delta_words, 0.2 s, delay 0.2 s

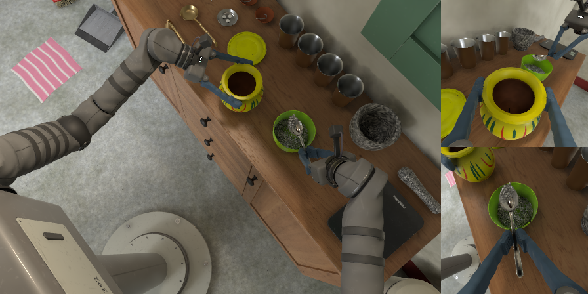R 224 897 247, -22 85 48, 94 4 35, 7. L 51 877 447, 87 42 -23, -26 0 -97, 115. Camera 1772, -1 96 29, 100 1 0

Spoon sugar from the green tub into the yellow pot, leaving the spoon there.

R right 1 down 1 near 1 tipaway 3 tipleft 2 close 7 L right 0 tipaway 0 close 8
